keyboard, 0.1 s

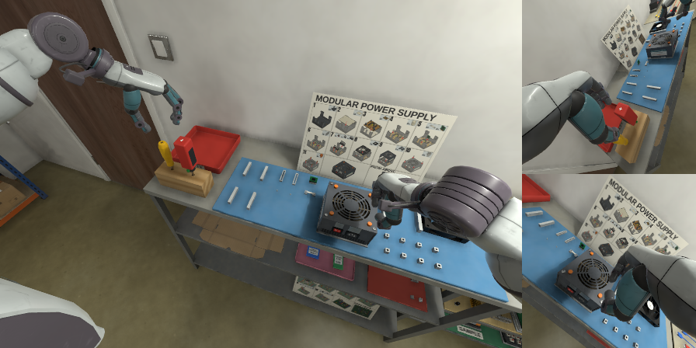R 303 506 316, 0 100 0, 15 0 99, 9, tips 24 37 133, 26 79 135, 8 54 93. L -279 372 526, 0 100 0, -85 0 -52, 58, tips 22 -18 153, 30 -97 154, 6 -97 154. Base. Head 14 48. Camera 1517, 0 75 67, 100 0 0

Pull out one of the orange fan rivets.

R> d2 f12
